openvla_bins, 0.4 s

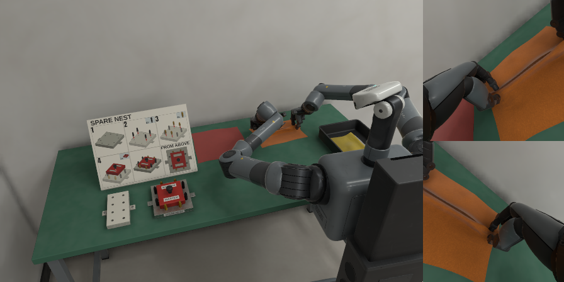R 436 -78 1706, 5 81 59, -24 -56 79, 0, tips 17 35 122, 24 52 122, 6 45 65, -13 42 58. L 243 -38 1670, 5 81 58, 25 55 -80, 0, tips 17 -33 122, 24 -56 123, 6 -44 70, -13 -41 62. Base. Camera 1778, -6 -82 -58

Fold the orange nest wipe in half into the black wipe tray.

128 129 127 128 128 128 0 128 128 128 128 128 128 128 128 127 128 129 127 128 130 126 128 128 128 0 128 127 128 128 129 128 128 128 125 128 128 126 128 128 128
